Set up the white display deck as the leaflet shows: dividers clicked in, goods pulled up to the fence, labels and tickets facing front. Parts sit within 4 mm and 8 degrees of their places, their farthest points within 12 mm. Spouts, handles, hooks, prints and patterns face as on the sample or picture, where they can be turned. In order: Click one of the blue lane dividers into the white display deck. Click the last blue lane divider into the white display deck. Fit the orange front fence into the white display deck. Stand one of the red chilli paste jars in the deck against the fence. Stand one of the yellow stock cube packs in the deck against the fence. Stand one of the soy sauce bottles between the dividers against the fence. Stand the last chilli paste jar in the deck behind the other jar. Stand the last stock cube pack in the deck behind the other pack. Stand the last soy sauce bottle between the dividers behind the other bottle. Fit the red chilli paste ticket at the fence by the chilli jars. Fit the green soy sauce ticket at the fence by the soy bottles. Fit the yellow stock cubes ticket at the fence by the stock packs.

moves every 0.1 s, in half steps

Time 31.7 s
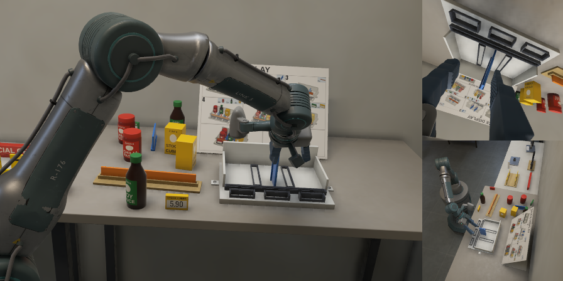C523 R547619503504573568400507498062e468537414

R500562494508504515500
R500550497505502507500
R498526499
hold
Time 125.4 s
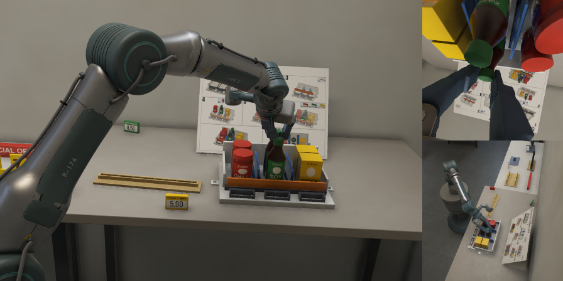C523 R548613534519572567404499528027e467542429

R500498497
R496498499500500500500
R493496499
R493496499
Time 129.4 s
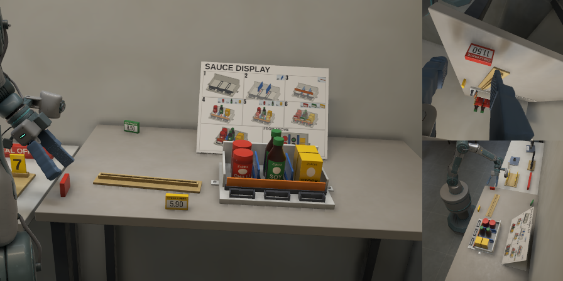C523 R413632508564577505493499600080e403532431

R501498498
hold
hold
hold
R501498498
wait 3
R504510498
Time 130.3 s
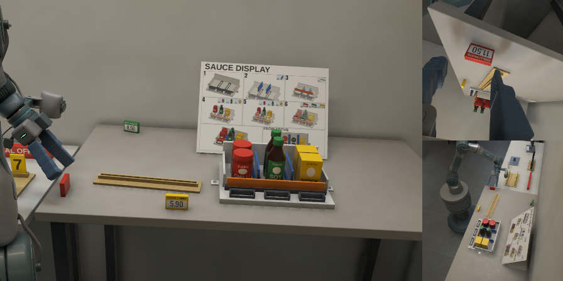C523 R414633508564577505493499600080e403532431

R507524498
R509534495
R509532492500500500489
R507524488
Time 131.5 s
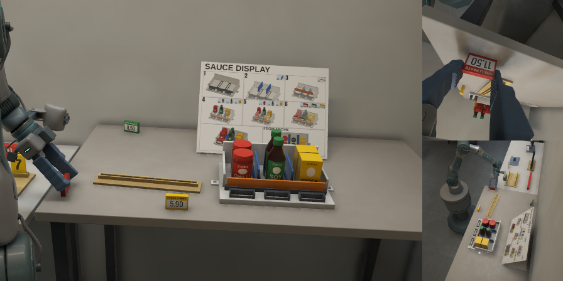C523 R416641506564577505494499600055e403533433

hold
hold
R500498497500500500492
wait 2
R507478498499496502500
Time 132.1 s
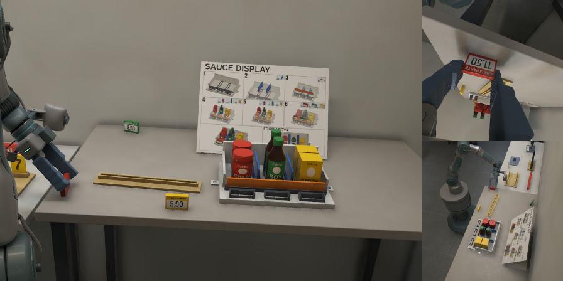C523 R416641506564577505494499600055e403533433

R518460497499492504500
R539448497498484509500
R561452496498476512500
R576456496498470514500
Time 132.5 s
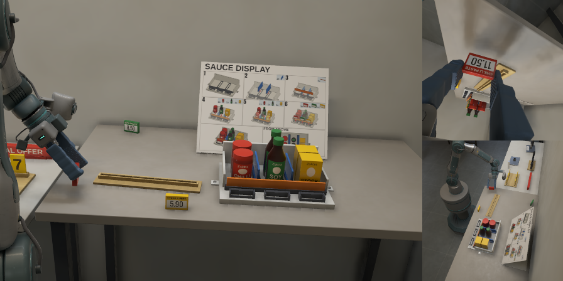C523 R425632506557581511481500598055e409528424

R585464493498466514500
R587472492497464513500
R589476494497464510500
R590480495495464509500
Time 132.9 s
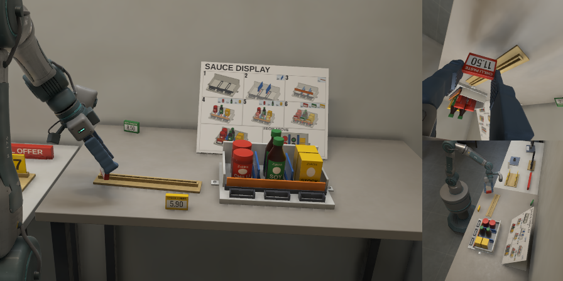C523 R442627505545586523457499590055e418523410

R592482493496462507500
R593486492496462505500
R591488491497462503500
R590490492497462500500
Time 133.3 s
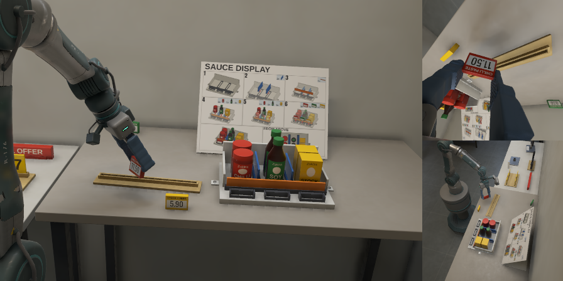C523 R459625504536588530438499578055e423522403

R590490492500462500500
R589492494501464498500
R587494492503464497500
R583496494501466496500
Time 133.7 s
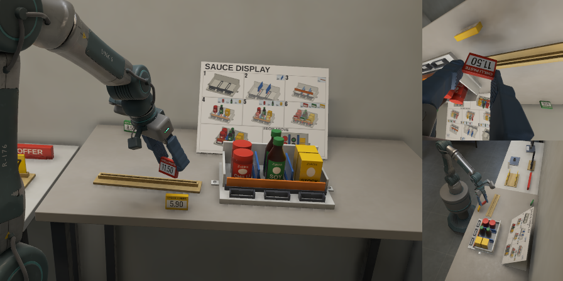C523 R479624504526588540418498557055e427522401

R580496492504466495500
R576498493505468494500
R576498493507468495500
R575502495507468495500
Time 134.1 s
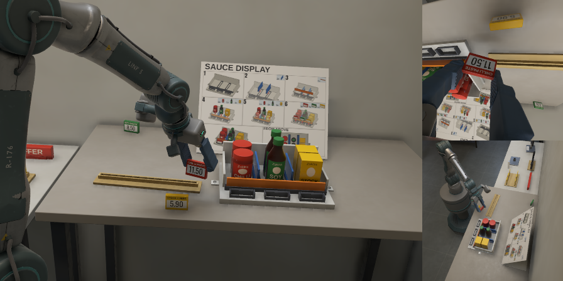C523 R495624503519586548407499538055e432523404

R576502493509468495500
R577506492511468496500
R579506493514466496500
R576510496514468496500
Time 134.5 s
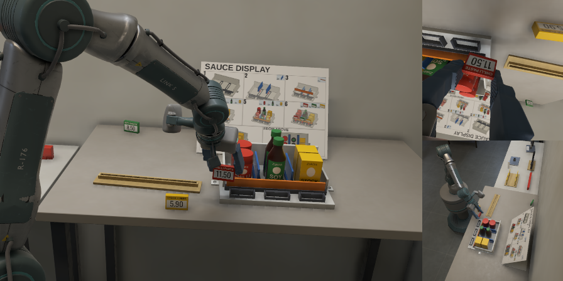C523 R508625502510582556402499519055e443525408

R569512495514472496500
R551516496513478497500
R535518495510486498500
R515512497504492498500
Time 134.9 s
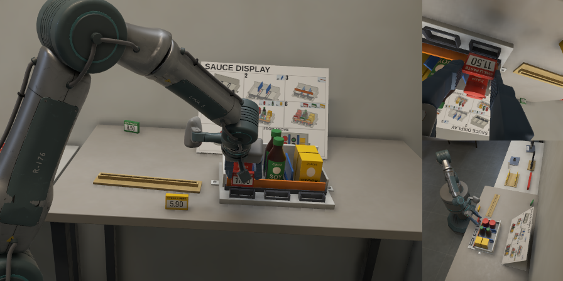C523 R520629501501577564400499502055e454529412

hold
R498498499
hold
hold
R498506499
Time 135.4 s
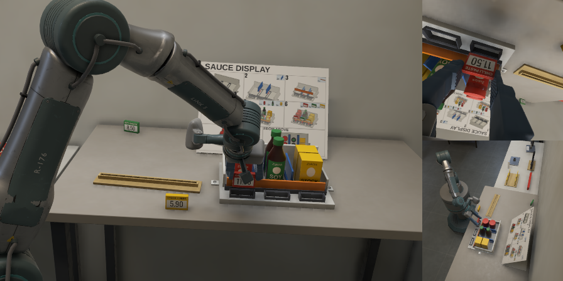C523 R521630502501577564400500501055e455530412

R498514496
R498518496
R500514497
R498514499
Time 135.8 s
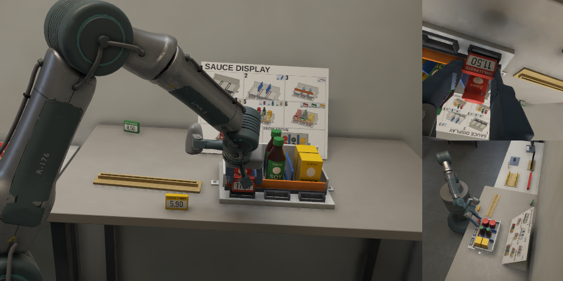C523 R521633501501577564400500501055e456531413

R498516499
R500518497
R500518497
R500516497
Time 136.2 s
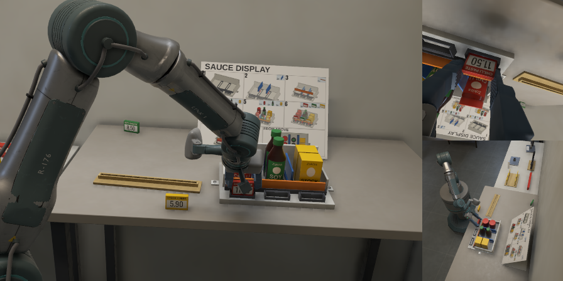C523 R520636501501577564400500501055e458531414

R500514497
hold
hold
R500504497
R500500497499500502512
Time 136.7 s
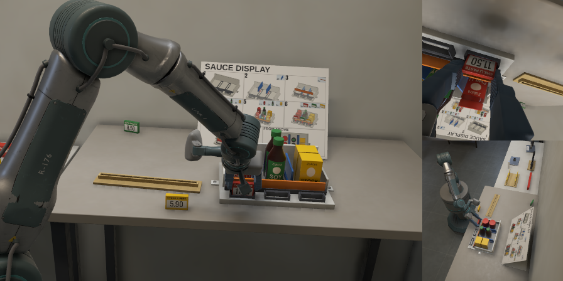C523 R520637501501577564400500501055e458532414

R500498497
hold
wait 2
R497498497
R494498498
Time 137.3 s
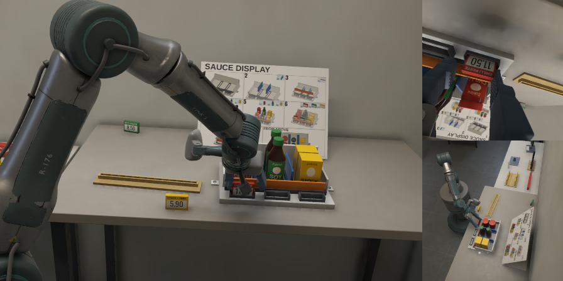C523 R520637501500577564400499501067e458532414

hold
hold
R497496497
hold
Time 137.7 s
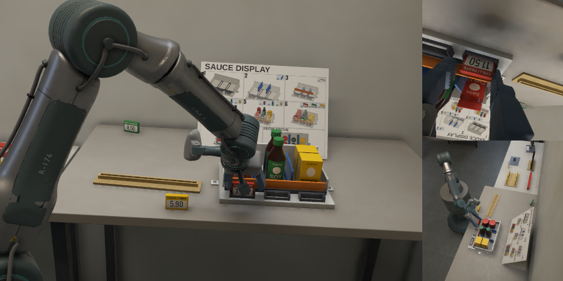C523 R520637501501577564400499501067e457531414

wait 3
R498498499
hold
hold
R498478499
R497454500
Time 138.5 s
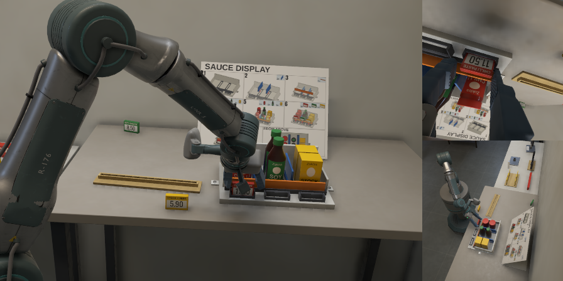C523 R519635502500577564400499501067e457531414

R495426503
R488416511501502498500
R471416531
R455426554501504498513
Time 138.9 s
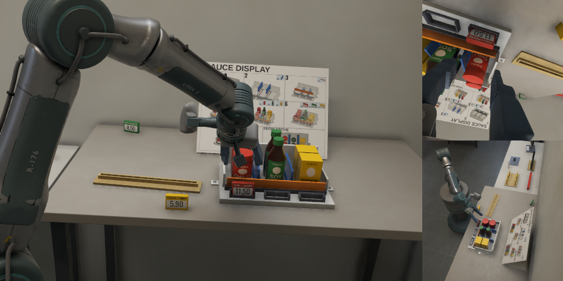C523 R516619506502577564400500503067e450528410

R441448573502506501500
R435470581503506500500
R431486586503506500500
R429492584503506500500
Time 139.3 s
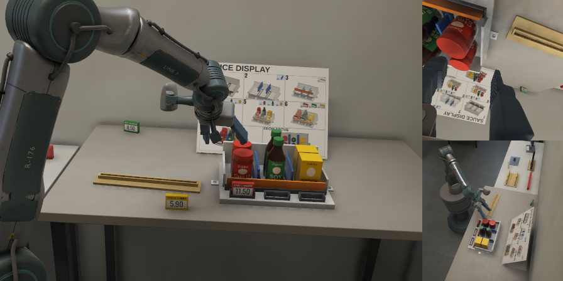C523 R505614520504576565400500507080e444527413

R428498586503506500500
R429502584503506500500
R431504586503506500500
R431506586503506500500
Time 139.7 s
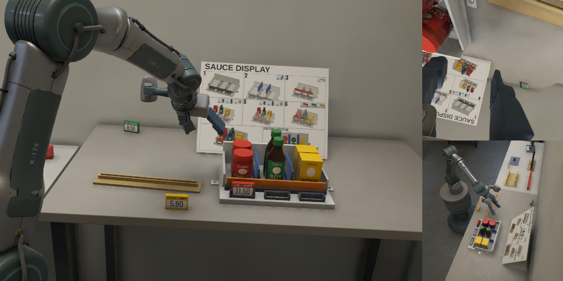C523 R490615538508576565401500511080e441528421

R431506586503506500500
R429508584503506500500
R431510583504506501500
R431510583504506501500
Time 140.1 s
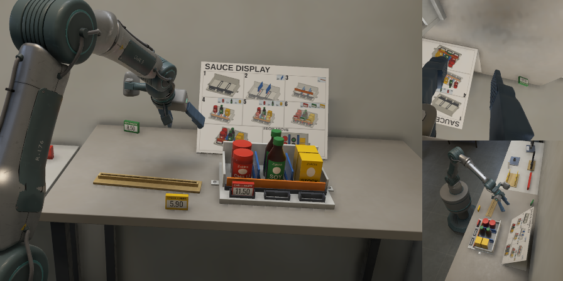C523 R475617558511575566401500516080e438532431

R431512583503506500500
R429512584503506500500
R431512586503506500500
R432512584504506501500
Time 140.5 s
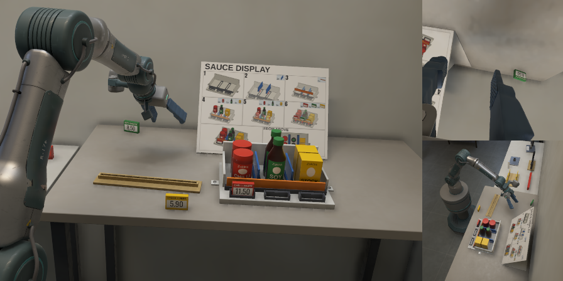C523 R461620575514574566402500520080e434539443

R431514583504506501500
R431516583503506500500
R429516584503506500500
R432516584503506500500
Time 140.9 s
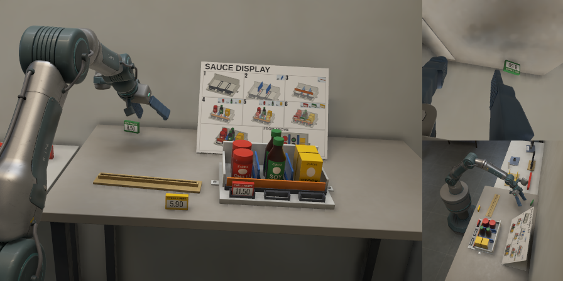C523 R447624593517574566403500525080e429549457

R432518584504506501500
R432518581504506501500
R437520575503506500500
R445518566503504500500
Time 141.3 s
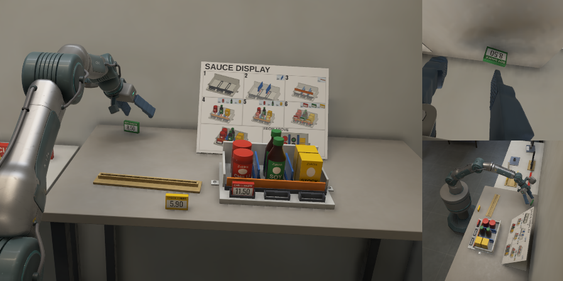C523 R435628607519573566404499529080e422564471

R458518551503504500500
R470516535
R484508516
hold
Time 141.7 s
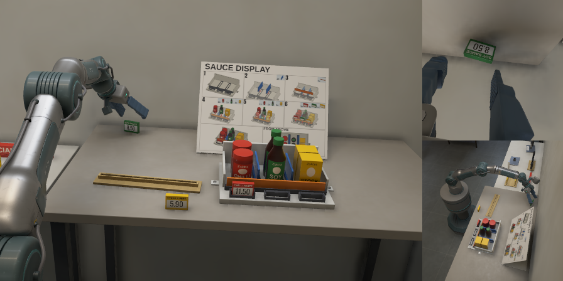C523 R429632616520573566405499531080e419576478

hold
hold
hold
R498510499
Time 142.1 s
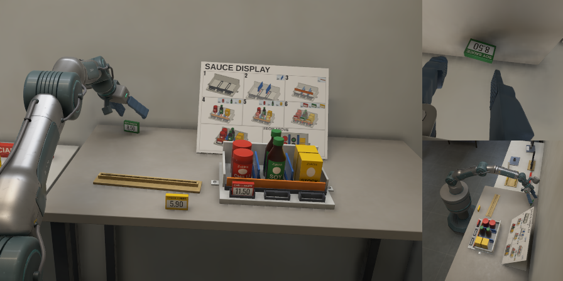C523 R429632615520572566405499530080e419575478

R500522497
R503532497
R505530494503500500489
R508524494
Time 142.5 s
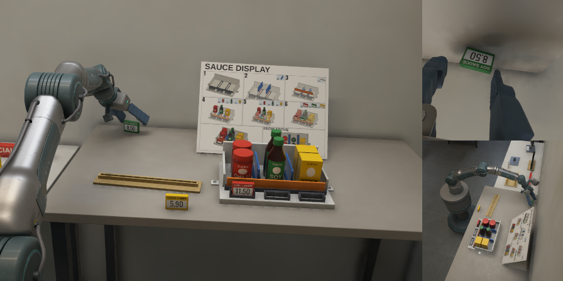C523 R429639615520572567405499530076e419576478

R508514494
R507504495
hold
hold
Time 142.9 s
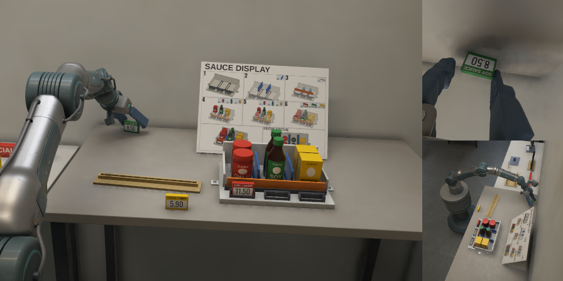C523 R430640615520572567405499530069e420576478

R498496496500500500480
hold
R500496497
hold
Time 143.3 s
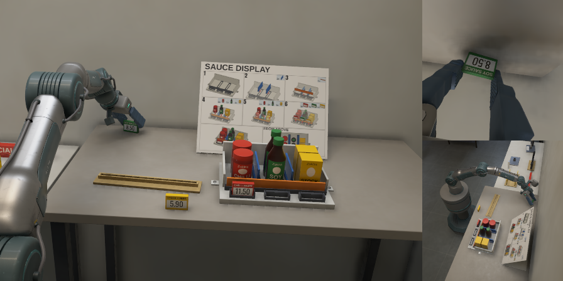C523 R430640615520572567405499530055e420576478

R500496497500500500492
hold
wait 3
R500494494
hold
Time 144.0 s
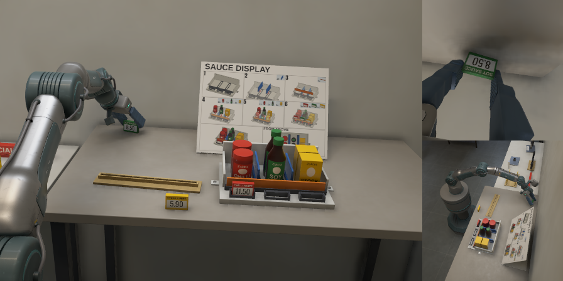C523 R430640615520572567405499530055e420576478

hold
hold
R505480491497500500500
R515460482
R532442464493498502500
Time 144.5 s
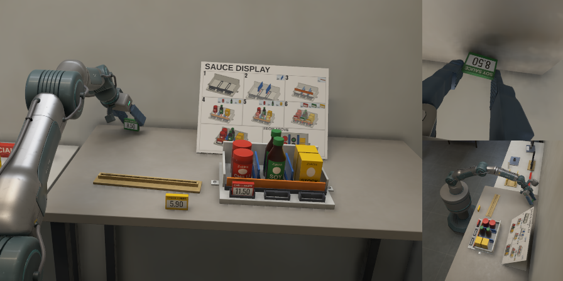C523 R431638614520572566405499530055e420574477

R548440446490496502500
R561440431486494504500
R568444422486494504500
R572448420486494504500
